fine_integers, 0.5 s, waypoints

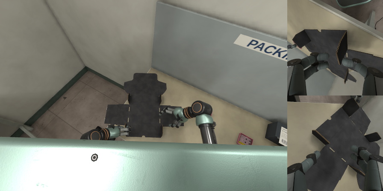R 339 -130 902, 3 56 -83, 67 61 43, 77, tips 0 -47 146, 12 47 146, -12 47 147. L 285 117 877, 39 -53 -75, 25 85 -47, 29, tips 0 24 130, 12 -21 131, -12 -22 131. Base. Head 2 62. Camera 114 2 1629, 47 1 -88, 3 -100 0
33930,-13017,90206,-10268,-26453,-8252,7699,0,-4715,14556,1152,4667,14649,-1151,4721,14686,28453,11653,87708,1795,25676,-7381,2869,0,2427,12955,1152,-2119,13068,-1151,-2184,13063,0,0,0,315,10837

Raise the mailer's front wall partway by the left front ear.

38661,-14747,88956,-17921,-21297,-6182,7707,0,-4818,14570,1152,4573,14653,-1152,4708,14695,28607,11595,84911,1765,25650,-7355,2536,0,2169,12968,1151,-2142,13081,-1152,-2064,13075,26,56,8,321,10831
